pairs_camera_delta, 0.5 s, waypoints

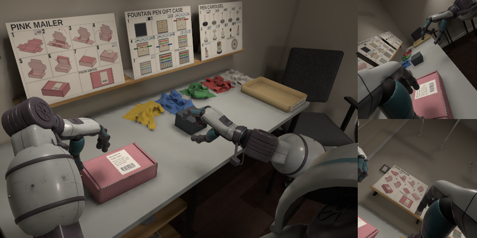R 41 29 1000, -67 21 71, -41 -91 -11, 39, tips 21 17 153, 21 98 154, 9 55 93. L -264 110 867, -1 75 67, -55 55 -63, 70, tips 21 -13 154, 30 -103 155, 6 -103 154. Base. Camera 763, 10 -85 -52

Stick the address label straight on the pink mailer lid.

R: position x=+0 y=+1 z=+0 rotation rx=+0.0 ry=+0.1 rz=+0.0 grip=-1 thumb thumb_x=+0 thumb_y=+1 thumb_z=-1 index index_x=+0 index_y=+0 index_z=+0 middle middle_x=+0 middle_y=+0 middle_z=+0 | L: position x=-76 y=+7 z=-79 rotation rx=+6.4 ry=-8.2 rz=-9.3 grip=+1 thumb thumb_x=+0 thumb_y=+0 thumb_z=+0 index index_x=+0 index_y=+0 index_z=+0 middle middle_x=+0 middle_y=-1 middle_z=+0 | base forward=+0 left=+0 turn_left=+0.0
